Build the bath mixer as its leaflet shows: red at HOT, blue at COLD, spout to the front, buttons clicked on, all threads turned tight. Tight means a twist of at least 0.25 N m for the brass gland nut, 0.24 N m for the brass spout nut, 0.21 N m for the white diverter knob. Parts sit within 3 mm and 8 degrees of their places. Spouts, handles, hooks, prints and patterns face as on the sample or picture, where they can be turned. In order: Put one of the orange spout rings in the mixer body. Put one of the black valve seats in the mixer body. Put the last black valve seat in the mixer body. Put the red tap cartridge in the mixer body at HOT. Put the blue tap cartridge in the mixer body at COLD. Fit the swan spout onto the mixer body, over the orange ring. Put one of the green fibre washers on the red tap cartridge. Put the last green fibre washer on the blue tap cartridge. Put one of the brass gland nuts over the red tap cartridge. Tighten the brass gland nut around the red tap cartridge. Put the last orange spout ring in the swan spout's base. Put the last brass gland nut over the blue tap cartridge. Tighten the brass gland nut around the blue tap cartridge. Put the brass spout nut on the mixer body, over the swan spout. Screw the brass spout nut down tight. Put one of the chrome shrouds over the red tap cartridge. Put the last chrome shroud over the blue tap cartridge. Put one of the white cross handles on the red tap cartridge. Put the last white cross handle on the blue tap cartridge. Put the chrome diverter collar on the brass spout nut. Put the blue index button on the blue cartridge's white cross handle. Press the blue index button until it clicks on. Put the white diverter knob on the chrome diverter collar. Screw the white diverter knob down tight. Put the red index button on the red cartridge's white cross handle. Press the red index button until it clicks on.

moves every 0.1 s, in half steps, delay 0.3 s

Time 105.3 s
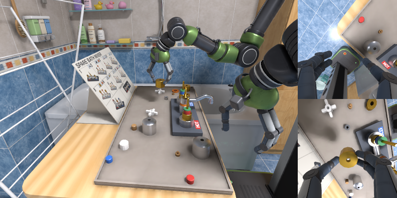C526 R510564440500600500591500459037t500474645i512528646m488527646e606538447 L554564334500600500448500586074t500546645i512455646m488455647e637546346

Re507476502 Le508472503
R502500499e507472502 L503502501e510468505
Re509468501 Le512462504
Re509462501 Le515458505
Re511458502 Le515452505
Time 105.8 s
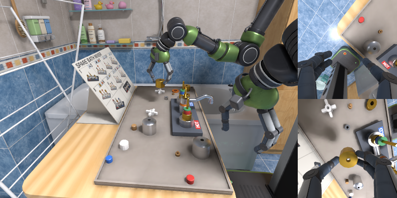C526 R510564440500600500591500459037t500474645i512528646m488527646e607535447 L554564334500600500448500586074t500546645i512455646m488455647e638542346

Re511454502 Le515448505
Re511450502 Le515444505
Re511448502 Le513442506
Re510446503 L502500499500500500500e512440504
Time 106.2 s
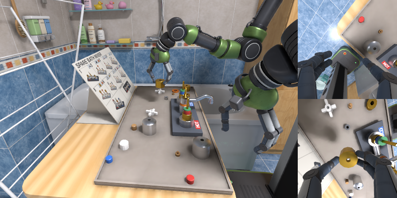C526 R510564440500600500591500459037t500474645i512528646m488527646e609530447 L554565334500600500448500586074t500546645i512455646m488455647e640536347

Re509444501 Le510440505
Re507444502 Le510440503
Re507444502 Le510440503
Re504444500 L503498501e508440503
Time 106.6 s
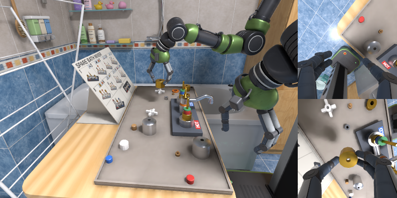C526 R510564440500600500591500459037t500474645i512528646m488527646e611522448 L554565334500600500448500586074t500546645i512455646m488455647e643527348

R503498501e504442500 Le507440502
Re503442501 Le505440502
R503498501e500442500 Le504440500
Re500442500 Le503440501
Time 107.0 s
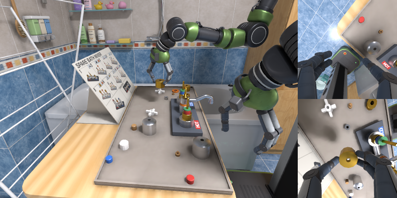C526 R510564440500600500591500459037t500474645i512528646m488527646e611513448 L554565334500600500448500586074t500546645i512455646m488455647e644518349

Re497440499 Le500442500
Re496440500 Le500442500
R503496501e496446500 Le497448499
Re496456500 L503496501e497458499
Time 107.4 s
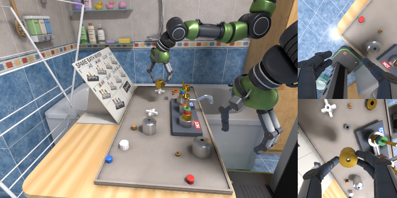C526 R510564440500600500591500459037t500474645i512528646m488527646e612504448 L554565334500600500448500586074t500546645i512455646m488455647e644509349

Re496466500 Le497468499
hold
Rt500515496i500485496m500487496e497482499 Le497482499
hold
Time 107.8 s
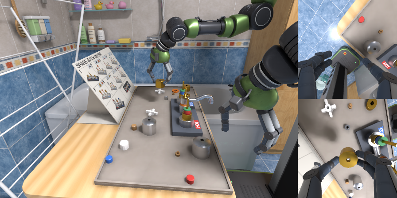C526 R510564440500600500591500459037t500474645i512528646m488527646e611497448 L554565334500600500448500586074t500546645i512455646m488455647e644502349

hold
hold
hold
R506476489500494500500
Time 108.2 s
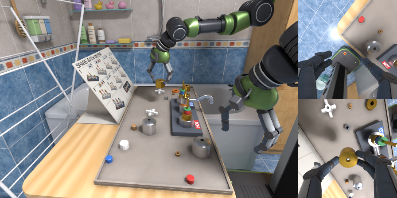C526 R510564440500600500591500459037t500473645i512528646m488527646e611495448 L554565334500600500448500586074t500546645i512455646m488455647e644500349

R513456473500486500500
R527438442500472500500
R542432413500460500500
R552436386500452500500
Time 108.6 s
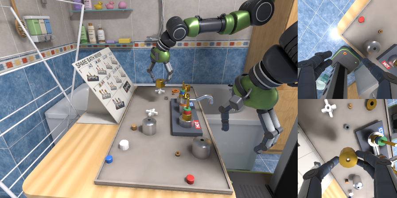C526 R511562439500600500592500461037t500473645i512528646m488527646e612495448 L554565334500600500448500586074t500546645i512455646m488455647e644500349

R559440370500446500500
R563448358500444500500
R566454355500444500500
R567462352500442500500
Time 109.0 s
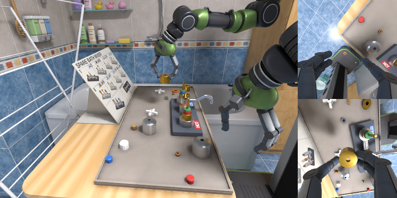C526 R517552424500600500598500482037t500473645i512528646m488527646e618497446 L554564334500600500448500586074t500546645i512455646m488455647e644500349

R566466355499442498500
R562476365499444498500
R554486385497450499500
R539500418497464499500
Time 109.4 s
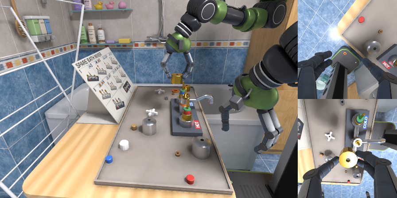C526 R527546402499600501599500512037t500473645i512528646m488527646e622497442 L554564334500600500448500586074t500546645i512455646m488455647e644500349

R524512450498476501500
R512514476
L503498501
hold
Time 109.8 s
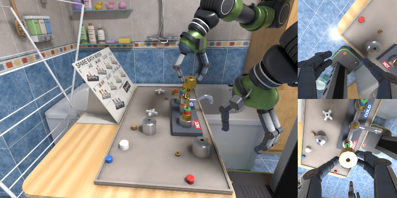C526 R533545387500600501594500534037t500473645i512528646m488527646e622497440 L554564334500600500448500586074t500546645i512455646m488455647e644500349

hold
hold
hold
hold
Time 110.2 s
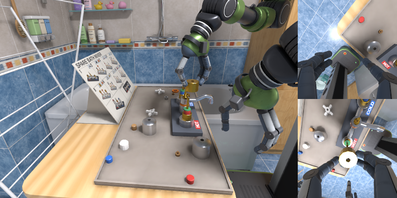C526 R534547385500600500593500536037t500473645i512528646m488527646e623497439 L554564334500600500448500586074t500546645i512455646m488455647e644500349

R497506510502500499500
R494516517
R492532523504500500500
R493546520
R497556514
R500558506
R501554504
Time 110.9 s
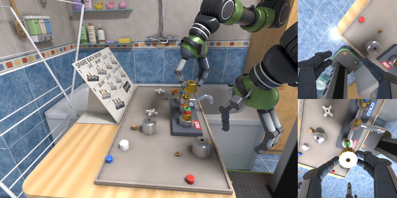C526 R533550388500600502593500536037t500473645i512528646m488527646e622497440 L554564334500600500448500586074t500546645i512455646m488455647e644500349

R503546501
R503538501
R503534501
R503536501
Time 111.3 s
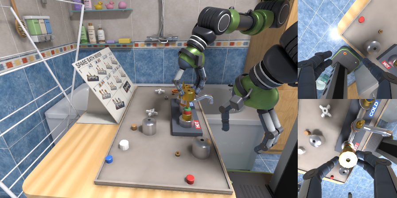C526 R532559389500600503593499536037t500473645i512528646m488527646e622497440 L554564334500600500448500586074t500546645i512455646m488455647e644500349

R504542500
R504544500
R504546500
R503540501
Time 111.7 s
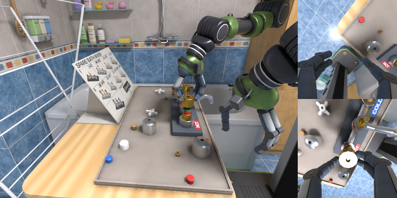C526 R532565389500600503593499536037t500473645i512528646m488527646e621497439 L554564334500600500448500586074t500546645i512455646m488455647e644500349

R503530501
R503518501
hold
hold
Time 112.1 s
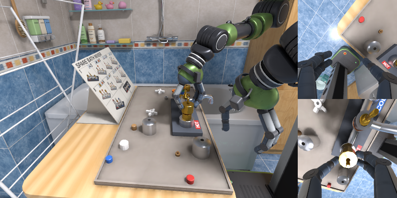C526 R532572389500600503593499536037t500473645i512528646m488527646e620497439 L554564334500600500448500586074t500546645i512455646m488455647e644500349

hold
hold
R503500501500510500500t500518494i500483495m500486496
R503498501500522500500t500524491i500479493m500481494
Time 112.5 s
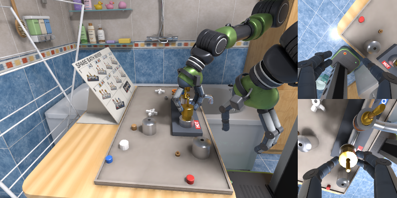C526 R532573389499600502593500536037t500473645i512528646m488527646e620497439 L554564334500600500448500586074t500546645i512455646m488455647e644500349

R503498501500546500500t500525491i500478493m500480494
R503498501500572500500
R503498501500606500500
R503498501502636499500
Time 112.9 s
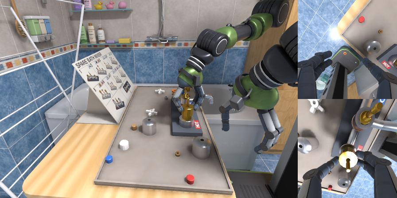C526 R532573389500600502596499528036t500474645i512527646m488527646e620496438 L554564334500600500448500586074t500546645i512455646m488455647e644500349

R501498502503656501500
R501498502503664501500
R501498502503668503500
R501498502503668501500
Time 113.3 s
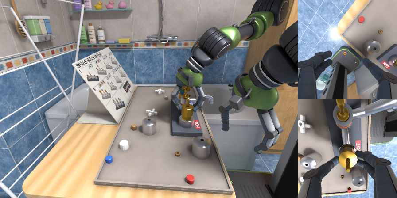C526 R532573389503600502595498468036t500473645i512527646m488526646e615494432 L554564334500600500448500586074t500546645i512455646m488455647e644500349

R501498502504670500500
R503498503504662499500
R503496503504620499500
R503496503504572499500
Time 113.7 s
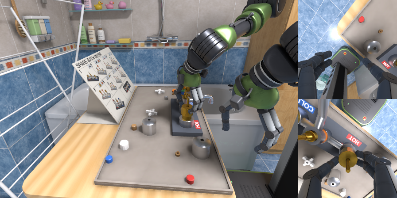C526 R532573389503600499537499407036t500473645i512527646m488526646e601484421 L554564334500600500448500586074t500546645i512455646m488455647e644500349

hold
hold
hold
hold
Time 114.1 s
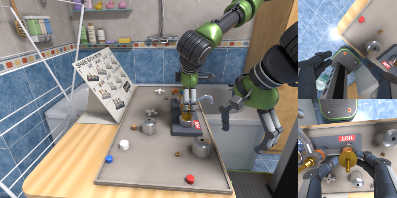C526 R533573389503600500487500401036t500473645i512527646m488526646e590474415 L554565334500600500448500586074t500546645i512455646m488455647e644500349

R501498502498496501500t500520494i500484495m500486496
R500498500500486500500t500507498i500494499m500495499
R500498500500466500500t500499500i500501500m500501500
R500498500498440501500t500498500i500502500m500502500
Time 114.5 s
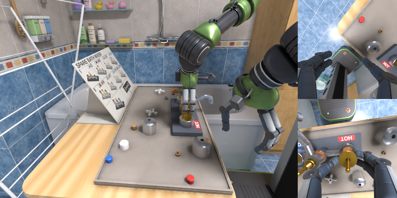C526 R533573389503600500486500401036t500473645i512527646m488526646e590473415 L554564334500600500448500586074t500546645i512455646m488455647e644500349

R501498502496410500500t500497500i500503500m500503500
R503498501494386500500i500503500m500503500
R505498502492370501500t500498500
R505498502492362501500
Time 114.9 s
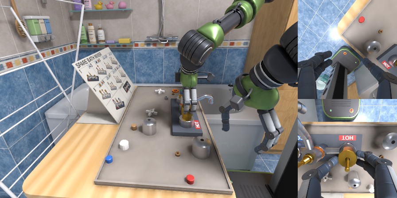C526 R532573389503600499510499401042t500470645i512530646m488528646e595479418 L554564334500600500448500586074t500546645i512455646m488455647e644500349

R504498505493358498500t500499500m500502500
R501496504492358497500t500499500i500501500
R500498504494358496500t500499500m500502501
R499498503494358496500
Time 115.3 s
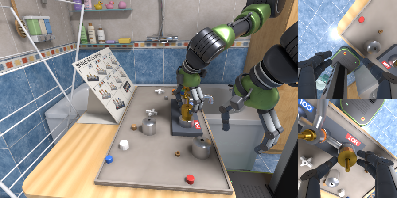C526 R533573389505600498571494430046t500468645i512531646m488530646e608490427 L554564334500600500448500586074t500546645i512455646m488455647e644500349

R499498503495360498500
R500496500496366501500t500499500
R498496501497400503500
R498496501498438505500
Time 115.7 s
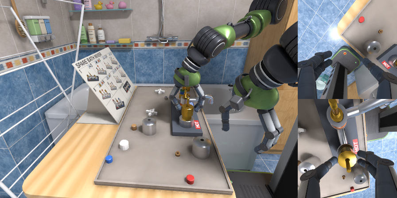C526 R533573389510599500599490497048t500467645i512532646m488532647e615494434 L554564334500600500448500586074t500546645i512455646m488455647e644500349

hold
hold
hold
hold
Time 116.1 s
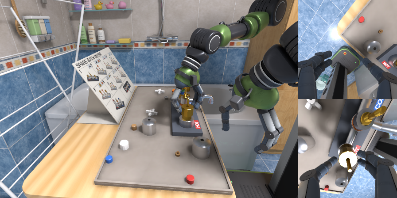C526 R532573389508600503592491539049t500467645i512532646m488532647e616495437 L554564334500600500448500586074t500546645i512455646m488455647e644500349

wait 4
R503500503
hold
hold
R503498501500510500500t500504500i500495500m500495500
R503498501500522500500
R503498501502548499500t500504500m500495500
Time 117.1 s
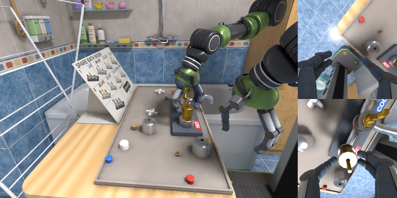C526 R532573389508600503591492540049t500467645i512532646m488532647e617495437 L554564334500600500448500586074t500546645i512455646m488455647e644500349

R501498502502572499500t500504500i500495500m500495500
R501500504502604499500t500505499i500497499m500496499
R501500504500630500500t500515496i500490498m500489497
R501500504501650502500t500524492i500483495m500482494
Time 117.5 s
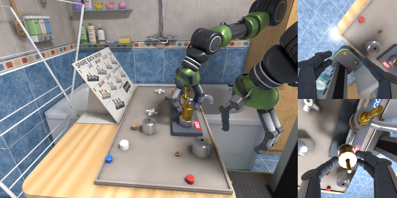C526 R533573389509600502597491523040t500470645i512527646m488528647e616495436 L554564334500600500448500586074t500546645i512455646m488455647e644500349

R501498504501662502500t500526490i500482494m500481493
R501498504503668501500t500527490i500481494m500479493
R503498503503670501500
R503496503503670501500t500526491
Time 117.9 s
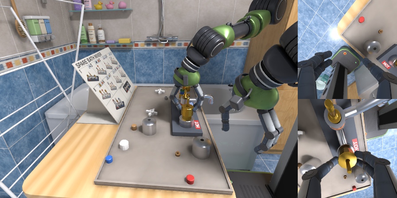C526 R533573389509599495588490454036t500472644i512525646m488526646e612492431 L554564334500600500448500586074t500546645i512455646m488455647e644500349

R503496503504668500500
R503496503504668499500
R503496503504668499500
R505496502501670497500
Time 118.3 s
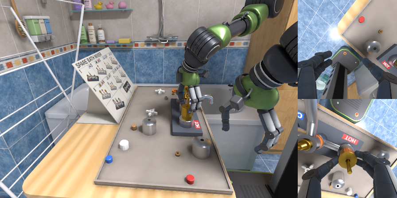C526 R533573389502599490521490403036t500473644i512525646m488526646e602486424 L554564334500600500448500586074t500546645i512455646m488455647e644500349

R505496502501670497500
R505496502499670498500
R504496500499670498500
R503496501499670498500
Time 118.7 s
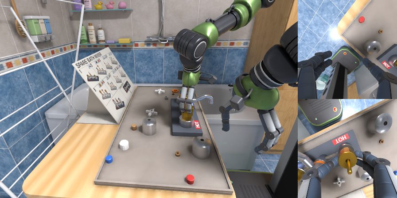C526 R533573389494600493439490421036t500473644i512525646m488526646e592478421 L554564334500600500448500586074t500546645i512455646m488455647e644500349

R503496501499670496500
R503498501499670496500
R503498501497670499500
R502498499497672499500
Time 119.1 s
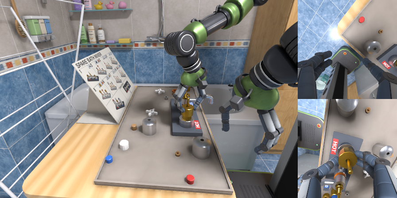C526 R533573389490600500401490497036t500473644i512525646m488526646e590479425 L554564334500600500448500586074t500546645i512455646m488455647e644500349

R503498501497672499500
R501498502496672500500
R501498502496670501500
R501498502496670501500
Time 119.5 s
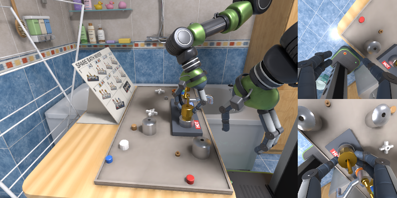C526 R533573389494599508434490574036t500472644i512525646m488525646e598486432 L554564334500600500448500586074t500546645i512455646m488455647e644500349

R501498502496670501500
R501498502497662503500
R501498502497652503500
R501496502497626503500
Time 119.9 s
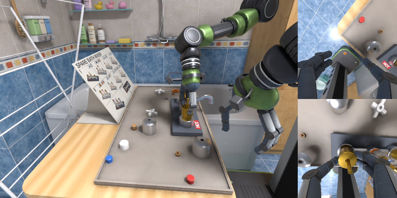C526 R533573389503599510515489598036t500472645i512524646m488525646e609493437 L554564334500600500448500586074t500546645i512455646m488455647e644500349

R500496500497584503500
hold
hold
hold
